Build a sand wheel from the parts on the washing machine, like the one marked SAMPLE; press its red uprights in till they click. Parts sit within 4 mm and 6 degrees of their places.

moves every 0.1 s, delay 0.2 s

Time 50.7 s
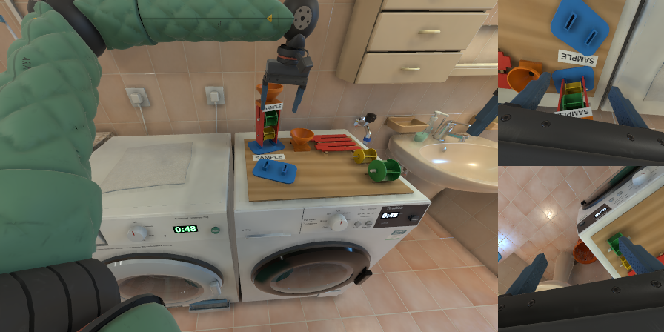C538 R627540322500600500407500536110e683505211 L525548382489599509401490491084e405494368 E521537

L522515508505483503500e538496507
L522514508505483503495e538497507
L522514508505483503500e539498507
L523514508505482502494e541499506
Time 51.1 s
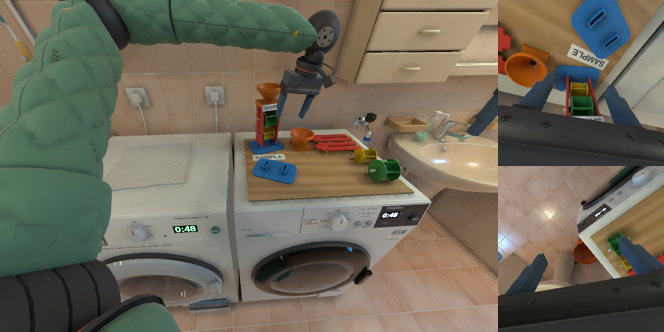C538 R627539322500600500407500536110e683505211 L536555386481597512407486465073e420490370 E521537

L522514508505483502500e541500505
L523513508505483503494
L523514508505483503500
L523514508505483503495
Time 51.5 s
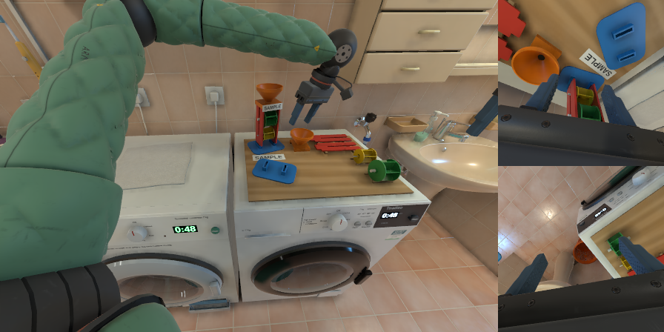C538 R627540322500600500407500536110e683505211 L546562390473595513421486441061e436489371 E521537

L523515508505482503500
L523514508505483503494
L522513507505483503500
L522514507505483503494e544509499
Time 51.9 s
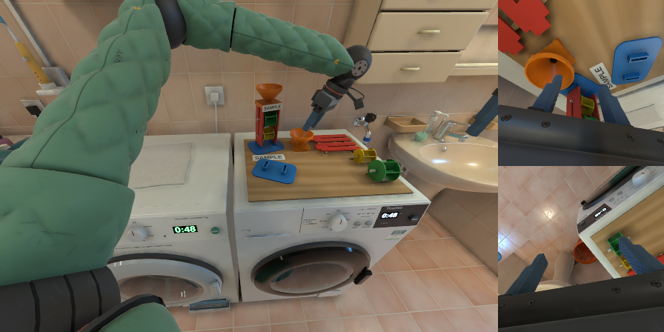C538 R627540322500600500407500536110e682505211 L557569394465593511440487421050e452491372 E521537

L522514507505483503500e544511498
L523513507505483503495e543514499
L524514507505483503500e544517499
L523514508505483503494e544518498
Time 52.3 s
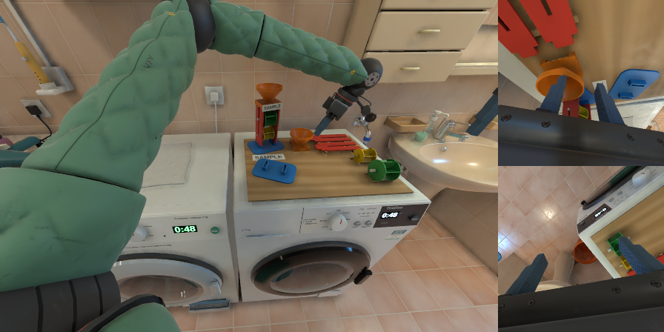C538 R627539322500600500407500536110e682505211 L567575398458590507463490408039e469493371 E521537

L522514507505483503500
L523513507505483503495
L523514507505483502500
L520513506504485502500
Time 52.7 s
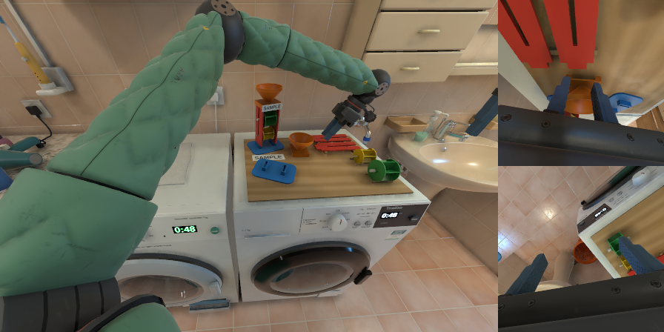C538 R626540322500600500407500536110e682505211 L577582401452588501489496401028e485500369 E521537

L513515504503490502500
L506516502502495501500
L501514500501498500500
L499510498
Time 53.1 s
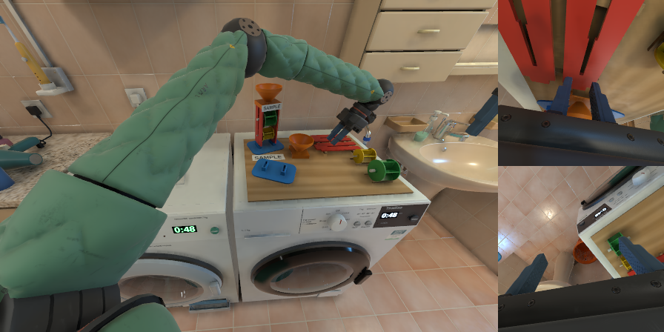C538 R626540322500600500407500536110e682505211 L584589403449586497506500400028e494506369 E521537

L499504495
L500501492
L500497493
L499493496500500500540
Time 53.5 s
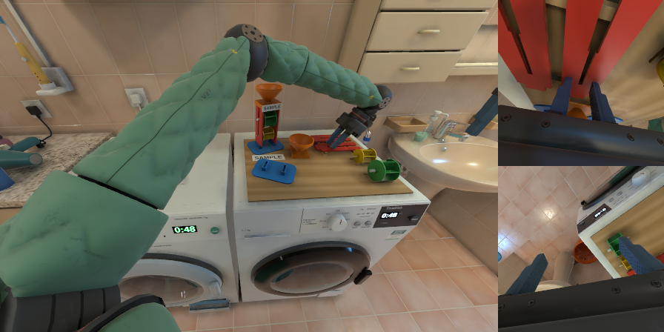C538 R626540322500600500407500536110e682505211 L584592402450586497506500400028e495508369 E521537

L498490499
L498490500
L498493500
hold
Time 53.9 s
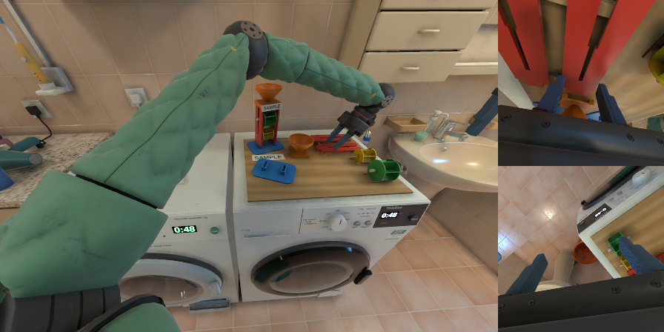C538 R626540322500600500407500536110e682505211 L584589401449586497506500400068e494506368 E521537

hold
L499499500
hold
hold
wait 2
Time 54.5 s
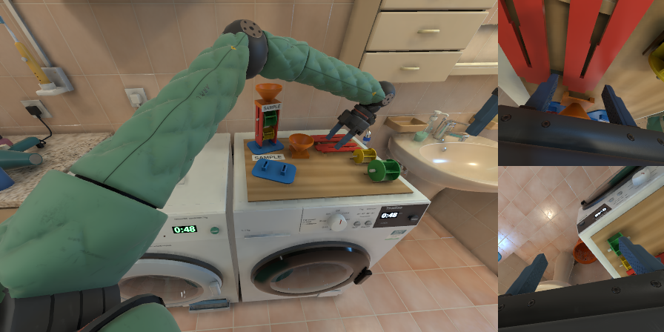C538 R626540322500600500407500536110e682505211 L584588402449586497506500400068e494506368 E521537

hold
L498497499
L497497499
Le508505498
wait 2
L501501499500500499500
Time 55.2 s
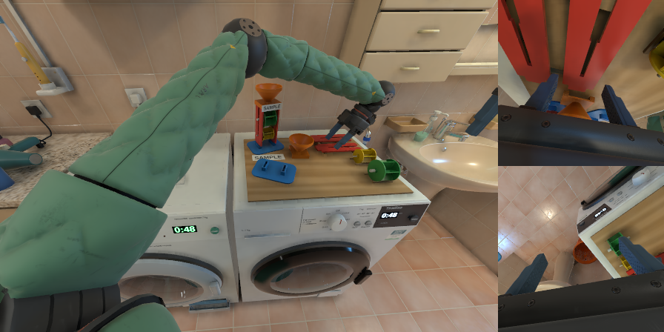C538 R626539322500600500407500536110e682505211 L584588401449586497507500400068e494505368 E521537

L502505499
L501509499
L499511500
L498511500
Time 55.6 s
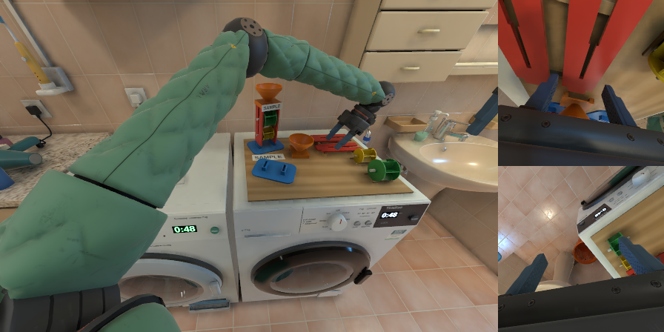C538 R626539322500600500407500536110e682505211 L585589401450587497507500400068e495506368 E521537

L498508499500500499500
L499504499
hold
L499499499
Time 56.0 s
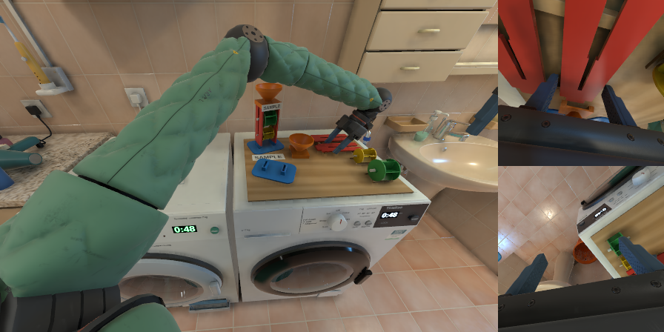C538 R626539322500600500407500536110e682505211 L585594401450587497507500400068e494508369 E521537

L499499499500500500460
L498499499500500500460
L498498499500500500460
L499498500500500500490
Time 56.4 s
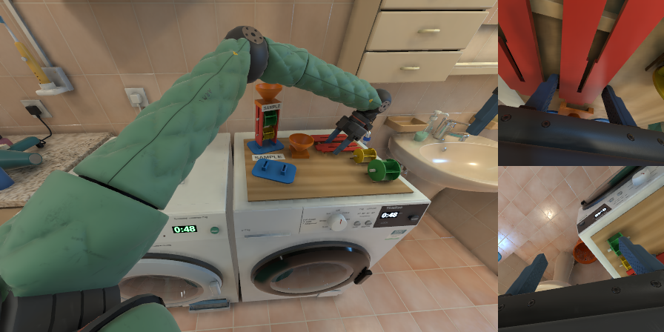C538 R626539322500600500407500536110e682505211 L585595401450587497506500400059e495508369 E521537

L499496500500500500490
L499487499500500500490
L498477496500501498500
L497474487499502493500
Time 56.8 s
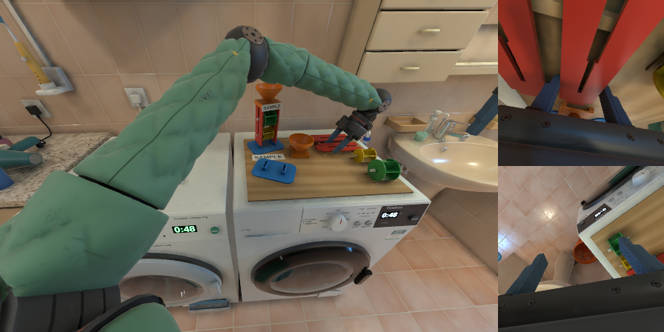C538 R626539322500600500407500536110e682505211 L585593401450587497506500400059e494508369 E521537

L495476478498502488500
L494477471498503484500e468484505
L494476468497503483500
L494475466497503482500
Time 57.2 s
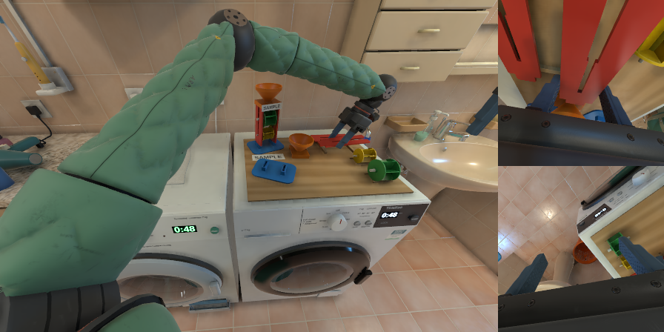C538 R626539322500600500407500536110e682504211 L584583393464593497502498400059e482499370 E521537

L495476467496504482500
L495475467496504482500
L494475467497503482500
L493476467497503482500e462501505
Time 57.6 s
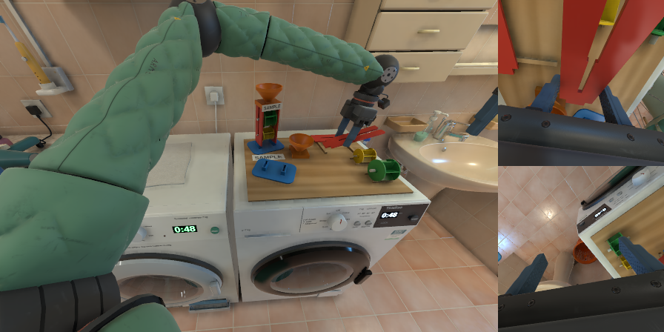C538 R626539322500600500407500536110e682505211 L582573379490599494495494400059e463494372 E521537

L492478470496504482500e463505506
L489481473496504482500
L485484477497504482500
L481488481497504482500
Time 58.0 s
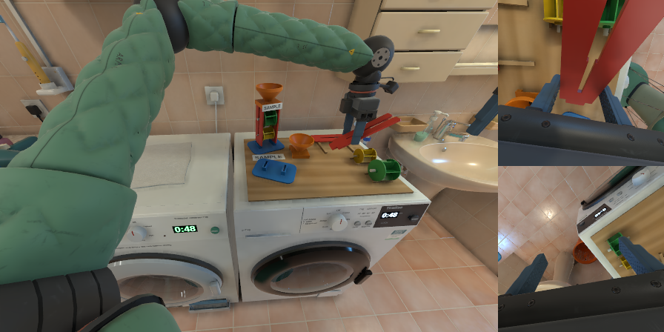C538 R627540322500600500407500536110e682505211 L579564366516598490488492401059e444493374 E521537

L478491485496503482500
L474495490496503482500
L470498493497504481500e445533504
L466502497497504482500
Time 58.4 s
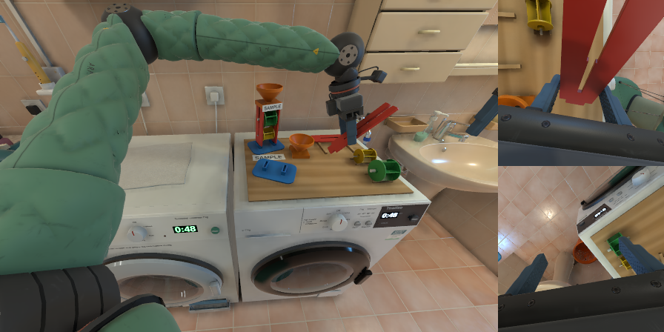C538 R627540322500600500407500536110e683505211 L570560359541590485481492402059e422502376 E521537

L464505501497504482500
L461509505497504482500
L458511507497504482500
L457511508497504482500e440554485
